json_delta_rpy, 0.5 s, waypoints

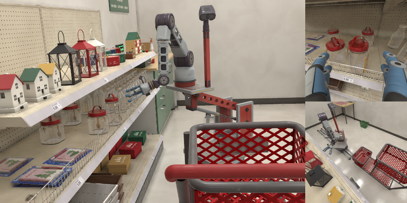R 821 131 191, 85 -40 -35, -43 -90 0, 126, tips 18 -74 147, 18 74 147, -18 74 147, -18 -74 147. Base. Camera 1684 2056 631, -46 -86 -23, -87 49 -7

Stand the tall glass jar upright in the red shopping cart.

{"arm": {"position": {"x": 73.3, "y": -45.7, "z": -64.8}, "rotation": {"roll": 4.5, "pitch": 9.9, "yaw": 0.3}, "thumb": {"thumb_x": 0.0, "thumb_y": 1.0, "thumb_z": 0.0}, "index": {"index_x": 0.0, "index_y": -0.1, "index_z": 0.0}, "middle": {"middle_x": 0.0, "middle_y": -0.1, "middle_z": 0.0}, "ring": {"ring_x": 0.0, "ring_y": 0.1, "ring_z": 0.0}}}
